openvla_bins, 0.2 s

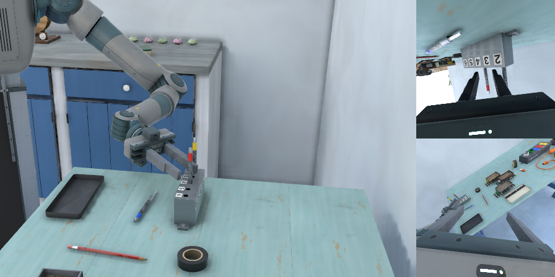R -549 -125 983, 72 69 -2, -62 63 -47, 128. L -56 77 1181, 66 43 -62, 74 -24 62, 40. Camera 613, 2 -92 -38

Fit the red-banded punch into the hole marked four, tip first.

128 128 128 128 128 128 255 113 109 139 128 128 128 79
